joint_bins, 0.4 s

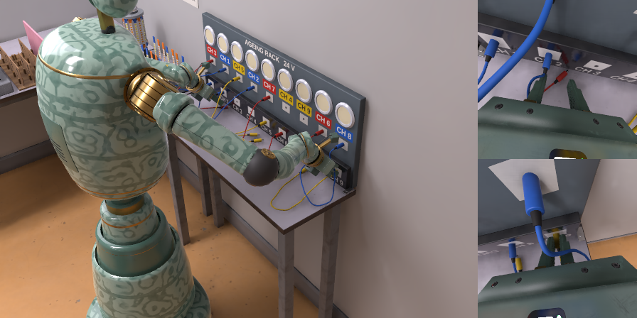R joints 48 59 -69 91 44 -46 66, 563 -380 59, 64 -1 -77, -2 -100 0, 11. L joints 41 47 -64 101 34 -66 81, 538 253 46, 64 0 -77, 0 -100 0, 41. Torso joints 342. Base. Camera -423 -1338 1149, 44 67 -60, 81 -58 -5

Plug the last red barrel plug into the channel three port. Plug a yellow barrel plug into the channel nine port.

128 128 128 127 128 128 128 1 123 123 124 115 102 157 119 95 128 128 128 128
